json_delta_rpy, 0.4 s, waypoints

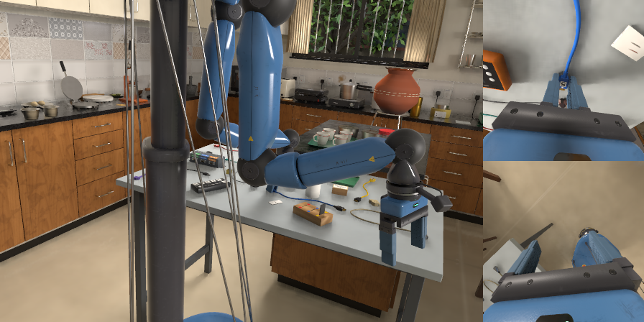R 361 -422 164, 15 -9 -98, -93 -36 -11, 94. L 310 302 15, -15 21 -97, -82 -57 1, 20. Base. Camera -157 -1014 556, 23 93 -30, 97 -23 6

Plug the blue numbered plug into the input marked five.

{"right": {"position": {"x": 1.4, "y": 4.6, "z": -0.5}, "rotation": {"roll": 0.6, "pitch": -0.3, "yaw": -1.0}}, "left": {"position": {"x": 0.0, "y": -0.1, "z": 3.7}, "rotation": {"roll": 0.1, "pitch": 0.1, "yaw": 0.0}, "grip": 0.00}}
